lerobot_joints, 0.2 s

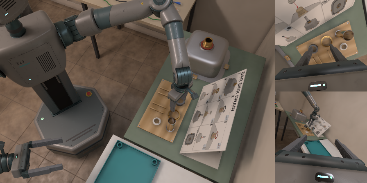R joints 34 41 -19 125 -88 52 -44, 565 -86 243, 33 93 -14, 88 -25 41, 128. L joints -53 121 36 94 -75 67 38, 590 510 77, 3 3 -100, 23 -97 -2, 76. Torso joints 604. Base. Camera 967 53 1194, -43 25 -87, 54 84 -2
{"right_j1.pos": 34.0, "right_j2.pos": 40.6, "right_j3.pos": -19.3, "right_j4.pos": 125.2, "right_j5.pos": -87.8, "right_j6.pos": 52.0, "right_j7.pos": -44.5, "right_grip.pos": 100, "left_j1.pos": -52.8, "left_j2.pos": 121.0, "left_j3.pos": 35.6, "left_j4.pos": 94.5, "left_j5.pos": -74.9, "left_j6.pos": 67.2, "left_j7.pos": 37.5, "left_grip.pos": 59, "t1.pos": 603.8, "forward.pos": 0.0, "left.pos": 0.0, "turn_left.pos": 0.0}

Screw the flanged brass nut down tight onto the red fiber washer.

{"right_j1.pos": 34.0, "right_j2.pos": 40.6, "right_j3.pos": -19.3, "right_j4.pos": 125.3, "right_j5.pos": -87.8, "right_j6.pos": 52.0, "right_j7.pos": -44.4, "right_grip.pos": 100, "left_j1.pos": -56.7, "left_j2.pos": 126.1, "left_j3.pos": 33.7, "left_j4.pos": 91.8, "left_j5.pos": -69.5, "left_j6.pos": 62.2, "left_j7.pos": 32.6, "left_grip.pos": 59, "t1.pos": 603.4, "forward.pos": 0.0, "left.pos": -0.1, "turn_left.pos": 0.0}
